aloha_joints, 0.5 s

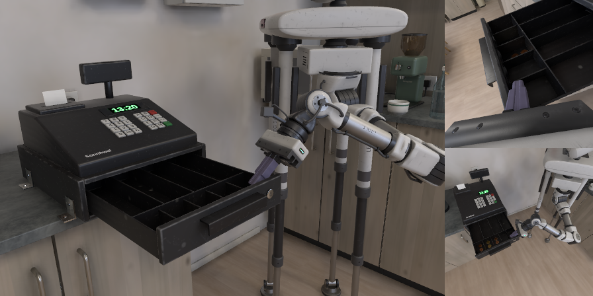R joints -32 72 68 125 116 76 -28, 683 -300 974, 39 -62 -68, -84 -54 1, 0. Torso joints 575. Camera 1446 -362 1298, -95 -1 -30, -1 100 -2
[-0.561, 1.259, 1.184, 2.176, 2.018, 1.326, -0.486, 0.00, 0.575]

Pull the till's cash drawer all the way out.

[-0.636, 1.245, 1.171, 2.125, 1.988, 1.306, -0.402, 0.00, 0.575]
